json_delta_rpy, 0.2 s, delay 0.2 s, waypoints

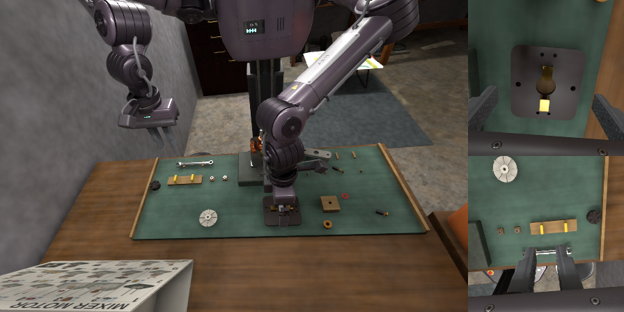R 466 -277 229, 0 0 -100, 2 -100 0, 22. L 555 19 63, 0 0 -100, 100 2 0, 110. Base. Camera 879 -22 623, -66 -13 -74, -6 99 -13

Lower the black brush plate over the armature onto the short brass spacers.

{"right": {"position": {"x": -0.9, "y": 3.0, "z": 0.1}, "rotation": {"roll": -0.5, "pitch": 0.0, "yaw": 0.0}}, "left": {"position": {"x": -0.6, "y": 2.8, "z": -0.7}}, "base": {"forward": 0.5, "left": 0.0, "turn_left": 0.0}}
